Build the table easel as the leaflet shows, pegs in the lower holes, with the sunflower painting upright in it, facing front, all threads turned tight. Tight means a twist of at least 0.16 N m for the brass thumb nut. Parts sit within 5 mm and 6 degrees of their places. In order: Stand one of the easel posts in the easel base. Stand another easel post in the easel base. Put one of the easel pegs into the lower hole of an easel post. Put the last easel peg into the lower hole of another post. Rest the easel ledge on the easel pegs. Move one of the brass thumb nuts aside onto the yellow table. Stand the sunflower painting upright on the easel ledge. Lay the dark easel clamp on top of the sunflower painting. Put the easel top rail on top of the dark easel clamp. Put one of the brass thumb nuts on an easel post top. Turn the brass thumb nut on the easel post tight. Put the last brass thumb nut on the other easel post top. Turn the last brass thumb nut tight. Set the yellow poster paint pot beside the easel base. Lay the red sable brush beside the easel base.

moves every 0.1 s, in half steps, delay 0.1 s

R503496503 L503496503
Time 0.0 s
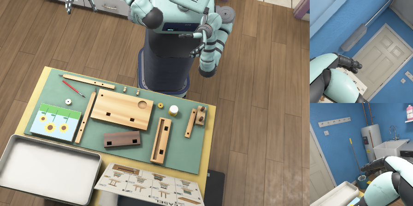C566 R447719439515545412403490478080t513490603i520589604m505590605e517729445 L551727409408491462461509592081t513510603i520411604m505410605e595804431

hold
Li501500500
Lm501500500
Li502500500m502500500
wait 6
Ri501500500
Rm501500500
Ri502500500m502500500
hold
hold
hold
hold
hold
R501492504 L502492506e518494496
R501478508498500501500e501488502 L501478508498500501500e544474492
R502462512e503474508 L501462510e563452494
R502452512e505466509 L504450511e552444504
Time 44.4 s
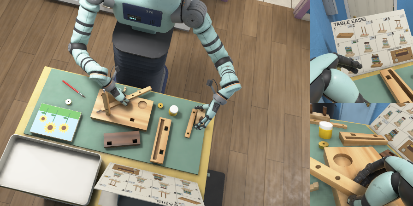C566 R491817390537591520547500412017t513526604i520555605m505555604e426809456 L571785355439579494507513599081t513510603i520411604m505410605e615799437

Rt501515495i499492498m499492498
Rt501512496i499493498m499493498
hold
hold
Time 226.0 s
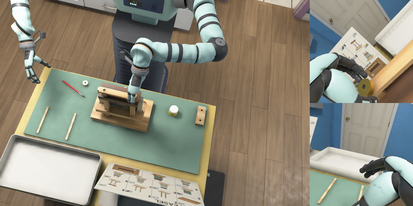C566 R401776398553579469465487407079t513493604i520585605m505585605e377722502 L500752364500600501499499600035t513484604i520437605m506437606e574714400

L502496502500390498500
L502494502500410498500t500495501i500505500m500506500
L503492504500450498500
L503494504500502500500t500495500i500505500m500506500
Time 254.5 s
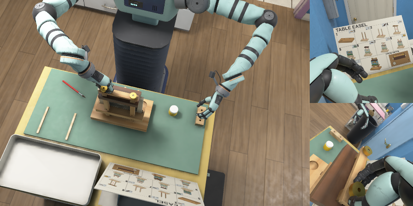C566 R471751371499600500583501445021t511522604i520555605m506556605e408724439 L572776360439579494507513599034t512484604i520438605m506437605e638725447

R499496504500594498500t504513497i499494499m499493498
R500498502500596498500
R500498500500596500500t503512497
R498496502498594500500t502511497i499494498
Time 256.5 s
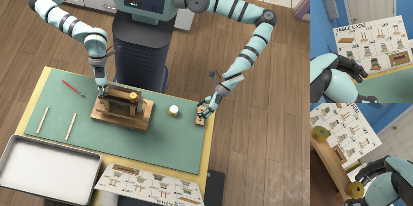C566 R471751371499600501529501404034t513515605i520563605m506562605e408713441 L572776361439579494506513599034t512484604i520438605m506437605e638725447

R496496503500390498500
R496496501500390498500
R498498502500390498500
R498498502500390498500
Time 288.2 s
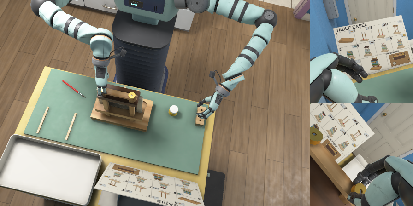C566 R471752370500600500462500408017t515526604i520553605m505558605e415710436 L572776360439579494506513599034t512484604i520438605m506437605e638725446

R495498503498596500500t498509497i499498499m500491497
R495498505500596500500t497508498i500499500m500492498
R495496505500586500500t497508498
R495496505498548500500t497509497m500491497
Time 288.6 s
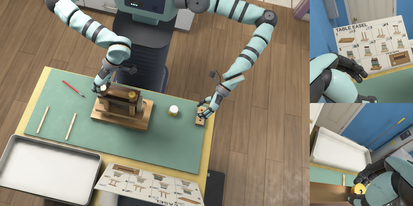C566 R470751370500600500416500446019t514524604i520554605m505558606e433699432 L572776360439579494507513599034t512484604i520438605m506437605e638725446

R497496505498514500500
Rt498509497m500492497
Rt498508498i499500500
Rt499506499m500495499
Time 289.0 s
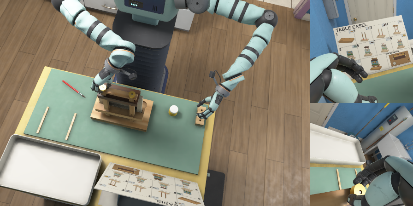C566 R470751370500600500412499452019t513524604i520553605m506557606e435698432 L572776360439579494507513599034t512484604i520438605m506437605e638725447

R497498505500502498500t500502500i500500499m500499500
R499498504500490498500t500500499i501500500m500501500
R499498504500448500500t500499500i501501500m500502500
R499500504502408500500t499498500i500502501m500502500
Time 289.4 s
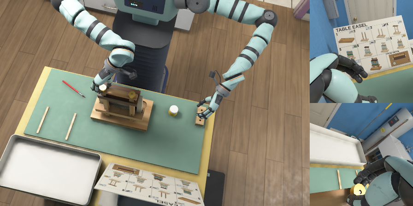C566 R471751370499600500427500432022t515522604i520554605m506559606e431699432 L572776360439579494507513599034t512484604i520438605m506437605e638725447

R499498504500390498500t499497500i500503500m500503500
R499496504500388498500t499494500i500507500m500505499
R498496502500388498500t499494500m500503499
R500496502500388498500t499496500i500505500
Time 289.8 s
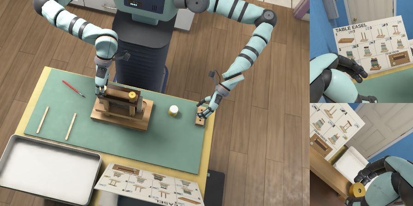C566 R470752371499600501491501400031t513517604i520560605m506563605e412714437 L572776361439579494507513599034t512484604i520438605m506437605e638725447

R500496502498388498500
R498496502497390496500
R496496501497390496500i500501500
R496496501499390496500
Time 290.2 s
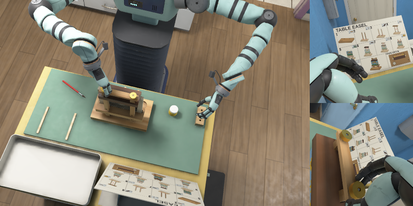C566 R471752371499600500568501427034t513516604i520562605m506563605e407726439 L572776361439579494506513599034t512484604i520438605m506437605e638725447

R498496500500390498500
R498496502498390498500
R499496504500390498500
R501494504500402498500t500503500i500497500m500496500
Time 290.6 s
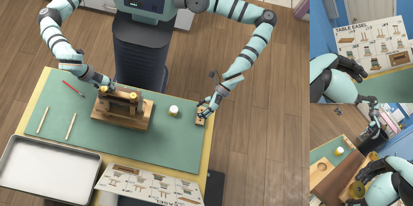C566 R470752371500600500600500501035t513516604i520563605m506563605e420728431 L572776360439579494506513599034t512484604i520438605m506437605e638725447

R500496502498438500500t500504500i500496500m500495500
R498496502498486502500t500504500
R497498505500546502500t500504500i500496500m500495500
R495498505500588500500t500504500i500496500m500496500
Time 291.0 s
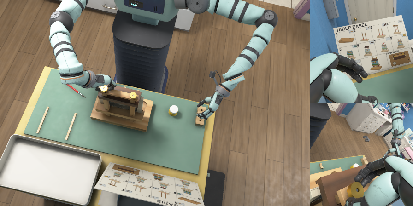C566 R471752370499600500599501513027t513519604i520559605m506558605e423727430 L572776360439579494507513599034t512484604i520438605m506437605e638725447

R495496503500604498500t500499500i500496500
R496496503498606498500t500505499i499498500m500497499
R498496502498606498500t501515496i499494499m499492497
R498496502498606498500t502525492i498491497m499488495
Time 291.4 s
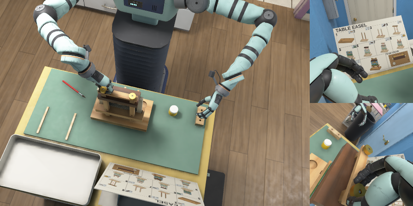C566 R471752371499600500573501431019t513524604i519554605m506558605e408726439 L572776361439579494507513599034t512484604i520438605m506437605e638725447

R498496500498606498500i499491497m499487495
R496496501498606498500i499492497m499484494
R494496501498606498500t501517494i499493498
R494496501498608498500t500515495i499495498m499486495
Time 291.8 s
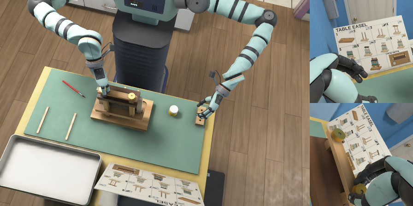C566 R471752370500600501502501400015t515526603i519551604m505558605e409715439 L572776360439579494506513599034t512484604i520438605m506437605e638725447

R495496503498606498500t499512496i499496499m500488496
R495496503498606500500t498511497i500497500m500489497
R493496504500606500500t497508498i500498500m500490497
R495496503498594500500t498506498i500499499m500494498
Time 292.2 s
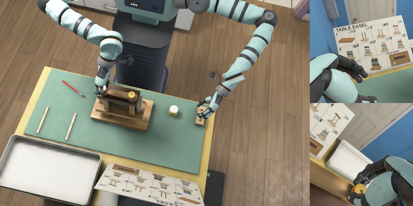C566 R471752370501600500436501423017t515525604i520552605m506557606e425701434 L572776360439579494507513599034t512484604i520438605m506437605e638725446

R495496505498556502500t500502499i499500499m500499499
R495496505500508502500t500501500i500501500m500501500
R497496505500452500500t501500500i500501500m499502500
R497498507500412498500t500499500i500502500m499502500
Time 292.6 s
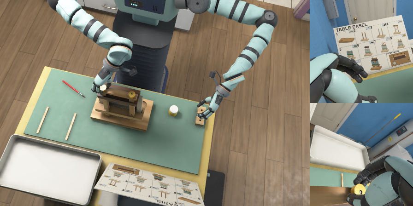C566 R471751370500600500430500429019t516524604i520553604m505559606e427700434 L572776360439579494507513599034t512484604i520438605m506437605e638725446

R497498505500396498500t499498500i500503500m500503500
R496498503498394500500t498494500i500507501m500505500
R498496502498394500500t497492500i500508501m500503500
R500496502500392498500t496492500
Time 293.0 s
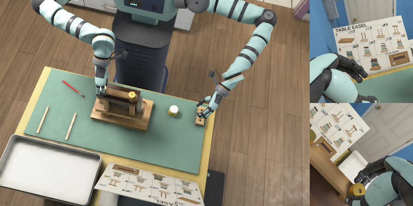C566 R470752371499600501500501400030t515519604i520560605m505563606e410713439 L572776361439579494507513599034t512484604i520438605m506437605e638725447

R500496502500394498500t498496500
R498496500498394498500t499499500
R496496501497394496500t500501500
R496496503497394496500e526550478
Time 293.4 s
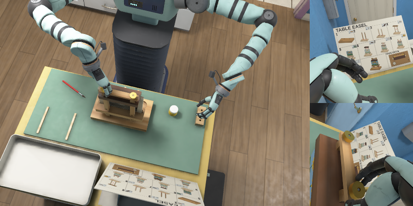C566 R470752371499600500578501438035t513515604i520563605m505563606e407724439 L572776361439579494506513599034t512484604i520438605m506437605e638725447

R498496502498396498500
R498496502500396498500
R500496502500396500500
R500496502498408500500
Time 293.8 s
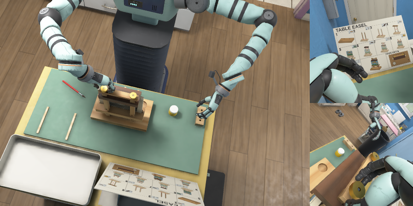C566 R470752371500600500600500502035t513516604i520563605m505563606e420728431 L572776360439579494506513599034t512484604i520438605m506437605e638725447

R500496502498448500500
R499496504500484500500
hold
hold
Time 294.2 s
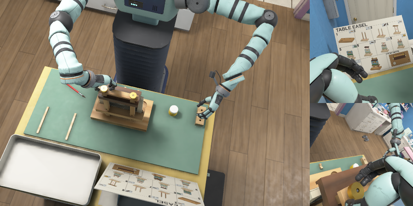C566 R471752371501600500597500525035t513516604i520563605m505563606e426726429 L572776360439579494507513599034t512484604i520438605m506437605e638725447

R496498501
Rt500502500i500498500m500496499
Rt500505500i500495500m500494499
R498496502
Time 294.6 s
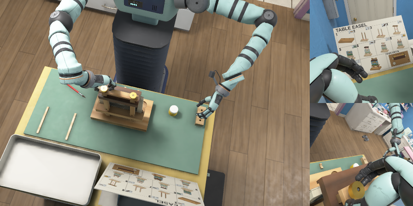C566 R471752370500600500597500525031t513517604i520561605m505560605e427726428 L572776360439579494507513599034t512484604i520438605m506437605e638725447

Rt500504500i500495500m501495500
Rt500504500i500496500m501496500
hold
Rt499500500i500499500m500499500
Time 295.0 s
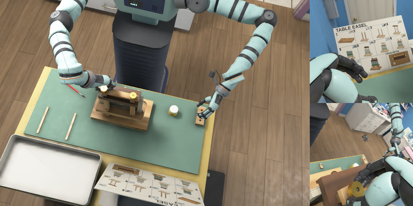C566 R471751370500600500597500525024t513520605i520557606m506557605e427726428 L572776360439579494507513599034t512484604i520438605m506437605e638725447

Rt501509498i499495499m499495498
Rt502519494i499491497m499491496
Rt502523492i499488496m499489495
Rt501518494i499491497m500491496
Rt501514496i499492498m500492498
R499496504498502500500t501513497
R499496504498512500500m500493498
R499496504500522500500t500512497i499493498
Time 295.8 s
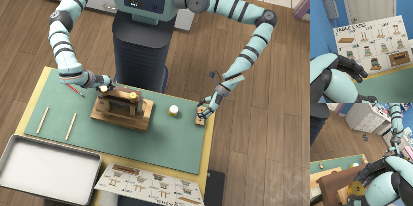C566 R471751370500600499597500523020t513522604i520556605m505555605e425726429 L572776360439579494507513599034t512484604i520438605m506437605e638725447

R497498505500518500500t501511497i499494499m500494498
Rt501510497i499495499m500495498
Rt502509498i499496499
Rt502508498
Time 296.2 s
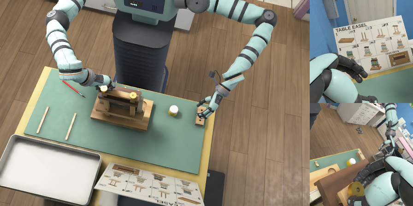C566 R471752370500600499599500513021t512522604i521555605m505556605e423727430 L572776361439579494507513599034t512484604i520438605m506437605e638725447

R498496502500508498500m500495499
R496496503500546500500
R496498503500578500500
R497498505500558498500t503511498i499495499m500494498
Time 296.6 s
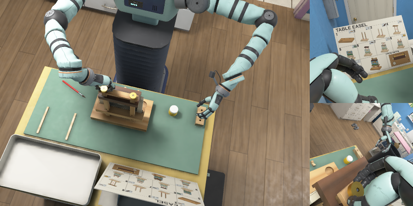C566 R471752370499600500598501482021t512522604i520555605m505556606e415728434 L572776360439579494507513599034t512484604i520438605m506437605e638725447

Rt503512497i499494498
R498498502500504498500t503513497m500493497
Rt502512497
Rt502508498i499496499m500495498
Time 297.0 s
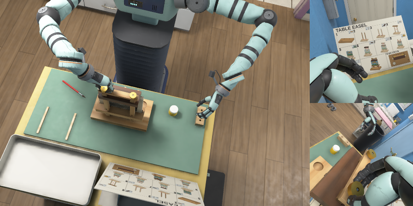C566 R471752370500600499596500473021t513522604i521555605m506556605e413729435 L572776361439579494507513599034t512484604i520438605m506437605e638725447

hold
R497496505500508500500t502509498i499495499
R496496503500546500500t502510498
R498498502500578500500t502511497m499494498
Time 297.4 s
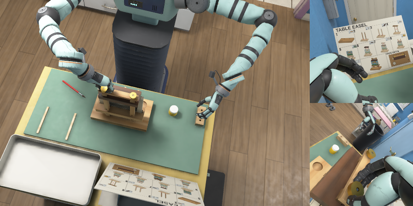C566 R470752370500600500594500466021t513522604i520556605m506556605e411728437 L572776360439579494507513599034t512484604i520438605m506437605e638725447

R499496504500558498500t502513497i498493499
R499496504500522498500t502514496i498493498m499493497
Rt502512497m500494498
Rt501509498i499495498m500495498
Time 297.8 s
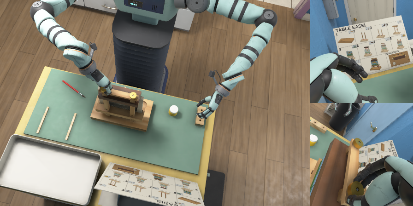C566 R470751370500600500577500437021t513522604i520556605m505556605e407726439 L572776361439579494507513599034t512484604i520438605m506437605e638725447

hold
hold
R497498505500546502500
R496498503500584500500t501511497i499494499
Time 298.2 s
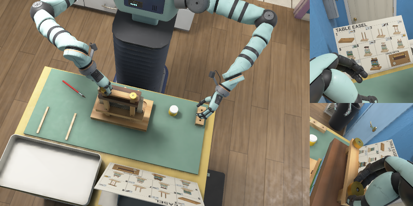C566 R470752370500600500574500433021t513522604i520556605m505555605e407724440 L572776360439579494507513599034t512484604i520438605m506437605e638725447

R499496504498560498500t502512497m500494498
R499496504498522500500t502514496i499493498m500493498
Rt502512497i499494498m500494498
Rt502511497
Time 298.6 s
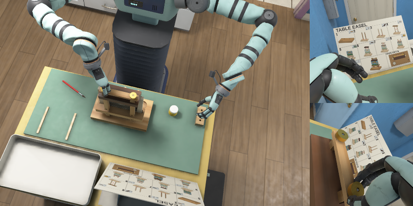C566 R471752370500600499545500411021t512522604i520555605m505556605e406720441 L572776361439579494507513599034t512484604i520438605m506437605e638725446

Rt503512497
Rt503514496i499493498m500493497
R496496503500508500500t503515496
R496498503500544500500
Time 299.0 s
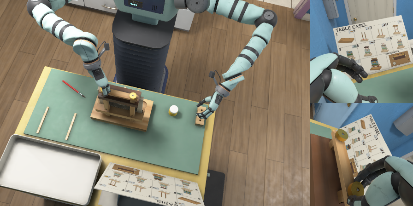C566 R470752370500600500545500411021t512522604i520555605m505556605e406720441 L572776360439579494507513599034t512484604i520438605m506437605e638725447

R498498502500568500500i499492498
R498496502500548498500t502510498i499495499m500495499
hold
Rt504511497i499495499m500494498
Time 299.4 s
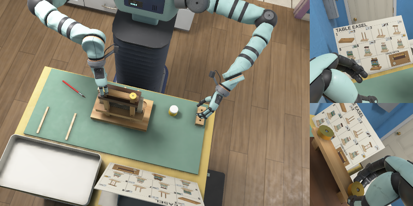C566 R471752370500600500512500401021t511522604i520555605m506556605e408715440 L572776361439579494506513599034t512484604i520438605m506437605e638725446

Rt504512497i499494499
R497496505500506500500m499493497
R499498504500532500500m499493498
R498498502500552500500t504511497i498494498m499494498
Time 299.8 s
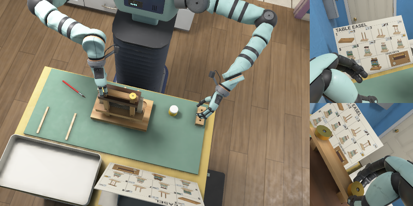C566 R470752370501600500507500400021t512522604i521555606m505556605e410713439 L572776360439579494507513599034t512484604i520438605m506437605e638725447

R498496502498536502500
Rt505510497
R496496503500502500500t505510498i499495499
Rt506511497m500494498
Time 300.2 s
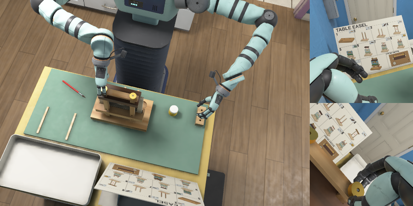C566 R471752370500600499486499401021t511522604i520555605m505556605e412710438 L572776360439579494507513599034t512484604i520438605m506437605e638725446

R497496505500506500500t506513497i499494499m500493498
R499498504500524500500i498493498
R498498502500536500500t505512497m500494498
R498496502500526500500t505511497i498494498
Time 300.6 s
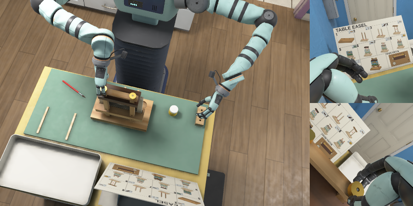C566 R470752370500600500475500403021t512522604i520555605m505556605e415708437 L572776361439579494507513599034t512484604i520438605m506437605e638725447

hold
Rm500495498
Rt507511497
R497496505500504500500
